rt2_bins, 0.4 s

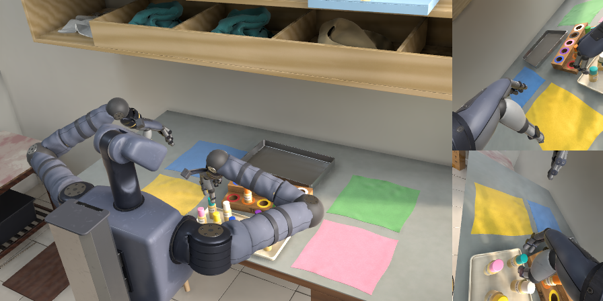R 444 39 102, 1 1 -100, 64 77 1, 38, tips 14 20 124, 24 73 126, 6 74 125, -10 40 66, -21 39 60. L 470 260 222, 0 0 -100, -94 34 0, 96, tips 15 12 123, 21 -106 124, 4 -106 125, -13 -107 122, -28 -104 102. Base. Camera -686 -818 1128, 71 48 -52, 51 -85 -10

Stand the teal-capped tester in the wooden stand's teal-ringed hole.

0 128 128 115 128 128 128 153 128 128 128 128 128 128 128 128 128 128 128 128 128 128 128 128 128 128 128 128 128 0 128 128 128 128 128 128 128 128 128 128 128 128 128 128 128 128 128 128
